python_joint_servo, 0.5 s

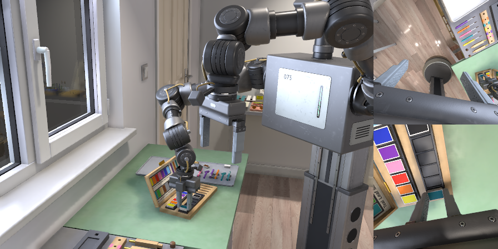R joints 68 41 -102 109 -69 -24 124, 410 -271 44, 0 0 -100, -52 85 0, 30. L joints 129 10 -128 75 -72 44 149, 598 178 457, 0 0 -100, 0 -100 0, 110. Torso joints 807. Base. Camera 1090 809 756, -51 -81 -29, -85 53 2
right.servo_j([1.184, 0.711, -1.785, 1.894, -1.203, -0.425, 2.158])
right.gripper.move(0.030)
left.servo_j([2.244, 0.176, -2.235, 1.313, -1.251, 0.768, 2.606])
left.gripper.move(0.110)
torso.move(0.807)
base.move(0.000, 0.000, 0.000)

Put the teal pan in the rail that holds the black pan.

right.servo_j([1.171, 0.708, -1.787, 1.879, -1.189, -0.433, 2.142])
right.gripper.move(0.027)
